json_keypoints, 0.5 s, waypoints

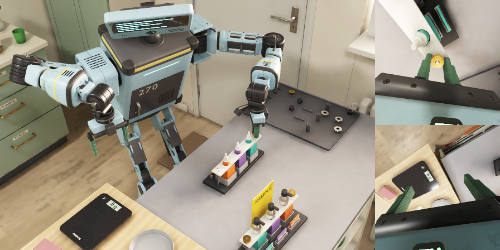R 402 -362 324, 0 0 -100, 0 100 0, 110. L 474 249 117, 0 -1 -100, -88 48 0, 26. Base. Camera 1575 -738 1362, -67 40 -63, 55 83 -6
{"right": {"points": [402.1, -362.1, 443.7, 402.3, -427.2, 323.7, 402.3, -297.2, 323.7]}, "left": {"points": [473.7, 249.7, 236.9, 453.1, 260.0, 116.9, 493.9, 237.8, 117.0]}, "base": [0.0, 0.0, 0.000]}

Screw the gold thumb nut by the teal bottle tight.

{"right": {"points": [402.3, -361.9, 444.1, 402.5, -427.0, 324.1, 402.6, -297.0, 324.1]}, "left": {"points": [472.4, 249.4, 236.8, 474.0, 259.2, 116.8, 472.6, 238.8, 116.8]}, "base": [-0.1, 0.1, 0.000]}
